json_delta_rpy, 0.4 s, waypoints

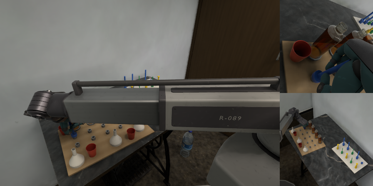R 537 538 53, -4 2 -100, 81 -59 -5, 0, tips 18 37 104, 19 57 103, 7 33 81, -9 30 74, -16 31 64. Base. Camera -5 488 499, 78 -40 -48, -45 -89 1

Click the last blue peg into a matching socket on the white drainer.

{"arm": {"position": {"x": 0.0, "y": 0.0, "z": 12.0}, "thumb": {"thumb_x": 0.1, "thumb_y": 3.4, "thumb_z": -1.7}, "index": {"index_x": 0.9, "index_y": -4.7, "index_z": -2.5}, "middle": {"middle_x": 0.0, "middle_y": -1.5, "middle_z": -6.3}, "ring": {"ring_x": 0.1, "ring_y": -1.6, "ring_z": -6.0}, "little": {"little_x": 0.2, "little_y": -1.0, "little_z": -5.4}}, "base": {"forward": -0.1, "left": 0.0, "turn_left": 0.0}}
